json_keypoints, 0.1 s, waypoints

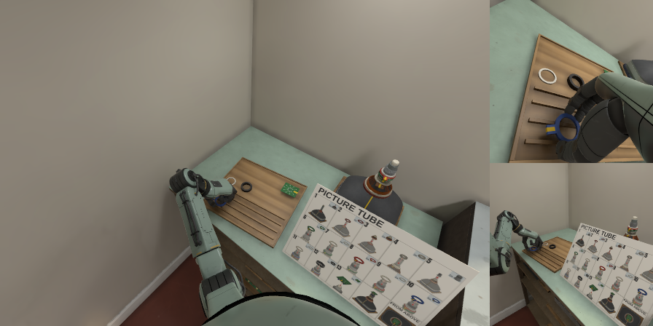R 531 353 40, 0 0 -100, 84 -54 0, 44, tips 19 25 148, 31 89 149, 8 88 149, -13 50 71. Base. Camera 103 35 819, 62 30 -72, 43 -90 0
{"arm": {"points": [530.9, 352.5, 159.7, 503.7, 370.1, 39.8, 557.9, 335.7, 39.7], "thumb": [19.3, 25.2, 148.3], "index": [31.3, 89.1, 149.5], "middle": [7.6, 88.0, 149.4], "ring": [-13.5, 49.5, 70.8]}, "base": [0.0, 0.0, 0.000]}

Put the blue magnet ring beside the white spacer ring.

{"arm": {"points": [535.8, 341.7, 218.7, 515.1, 354.7, 98.5, 557.6, 327.8, 98.8], "thumb": [20.0, 35.5, 146.7], "index": [29.7, 83.4, 148.6], "middle": [7.4, 82.3, 148.2], "ring": [-13.5, 50.3, 68.7]}, "base": [0.2, 0.0, 0.000]}
